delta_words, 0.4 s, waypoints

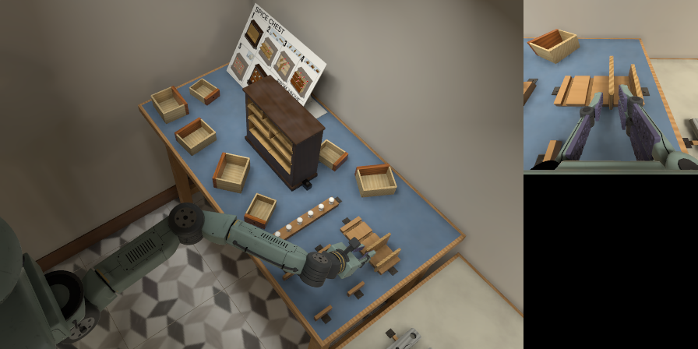R 302 1275 620, 67 57 47, 58 0 -81, 25. Base. Camera 1339, 0 82 58, 100 0 0

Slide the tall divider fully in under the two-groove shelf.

R right 20 down 18 away 14 tipaway 0 close 25 B500500500
